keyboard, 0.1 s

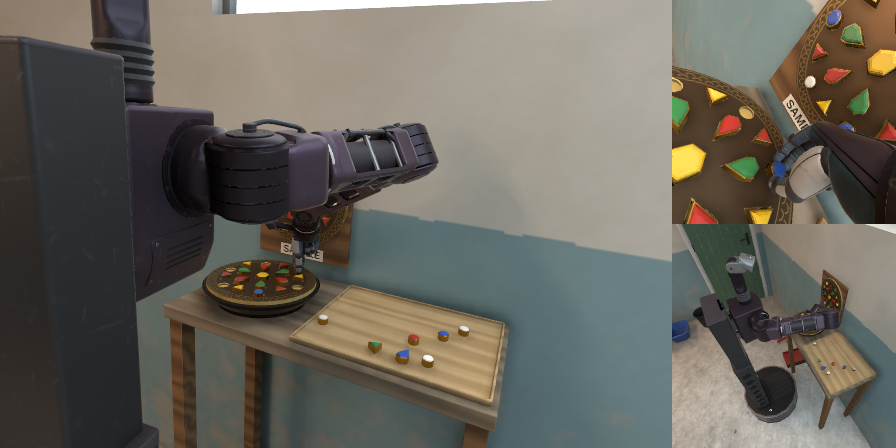R -66 360 949, 0 100 0, -7 0 100, 15, tips 12 25 104, 20 53 105, 5 53 104, -8 36 47, -18 35 43. Base. Camera 422, 2 25 97, 100 -7 0

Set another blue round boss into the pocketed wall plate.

> x15
